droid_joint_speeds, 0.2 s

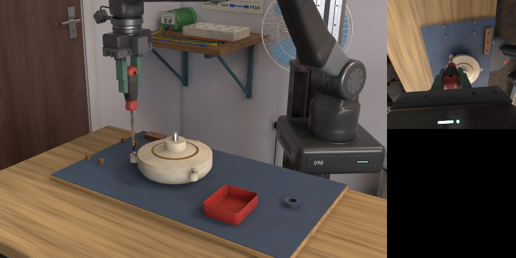R joints 57 50 37 0 94 -109, 359 -592 224, 0 0 -100, -78 62 0, 31. Torso joints 430. Camera 1434 -517 529, -93 6 -36, 6 100 1

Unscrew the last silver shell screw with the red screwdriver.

[0.00, -0.03, 0.04, -0.01, -0.01, 1.94, 0.80, 0.000]
